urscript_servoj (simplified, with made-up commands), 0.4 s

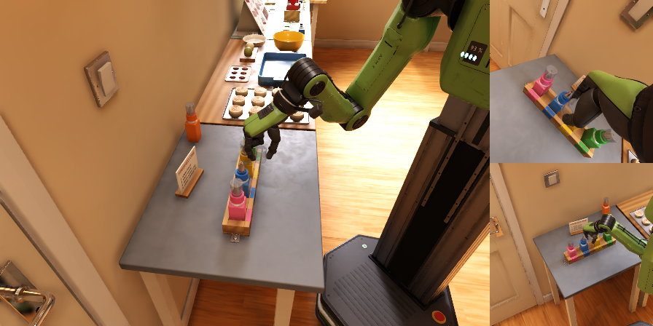R joints 7 15 130 -102 25, 459 -246 154, 0 -1 -100, 93 -38 1, 15, tips 15 24 124, 15 64 126, 7 45 62, -10 43 55. Torso joints 768. Base. Camera 794 266 657, -38 -66 -65, -86 51 -2
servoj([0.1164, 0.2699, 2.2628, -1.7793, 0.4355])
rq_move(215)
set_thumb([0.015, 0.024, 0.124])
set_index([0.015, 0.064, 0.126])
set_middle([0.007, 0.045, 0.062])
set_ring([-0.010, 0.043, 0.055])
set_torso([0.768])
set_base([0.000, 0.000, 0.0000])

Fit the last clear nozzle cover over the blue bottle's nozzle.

servoj([0.2621, 0.2672, 2.0910, -1.7697, 0.4373])
rq_move(255)
set_thumb([0.016, 0.033, 0.122])
set_index([0.016, 0.055, 0.123])
set_middle([0.007, 0.045, 0.063])
set_ring([-0.010, 0.043, 0.056])
